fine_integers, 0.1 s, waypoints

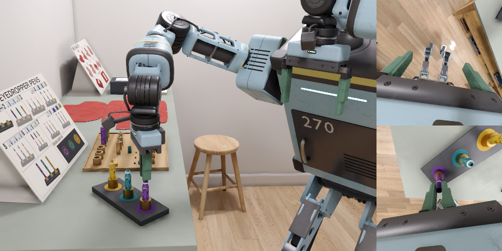R 556 -266 116, 0 -2 -100, -41 -91 2, 12. L 363 41 326, 0 0 -100, 0 -100 0, 110. Base. Camera 1083 393 526, -68 -66 -32, -71 71 2
55567,-26650,11605,30572,-6497,-25,1223,36311,4146,32586,31415,2,-3,11000,0,0,0

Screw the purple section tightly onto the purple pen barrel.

55557,-26680,11476,29448,-10524,-97,895,36338,4149,32602,31414,2,-2,11000,-5,-3,-1
